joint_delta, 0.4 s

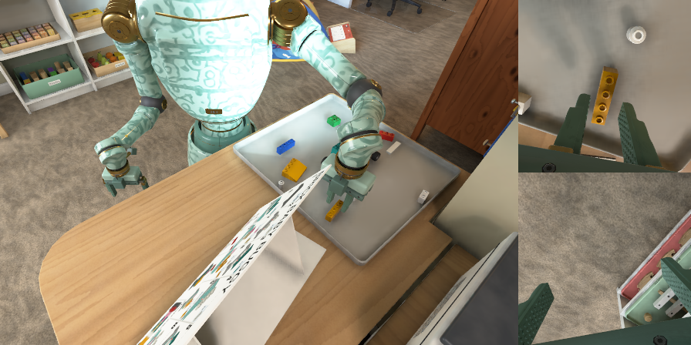R joints 5 -2 11 111 137 124 125, 372 -294 559, 0 0 -100, 0 100 0, 110. L joints 75 44 -43 81 118 -140 38, 598 360 830, 0 0 -100, 63 77 0, 30. Torso joints 183. Base. Camera 1057 169 1440, -67 0 -74, -2 100 1

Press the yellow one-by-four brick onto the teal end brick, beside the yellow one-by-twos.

L489500506506484510492500 B500500500
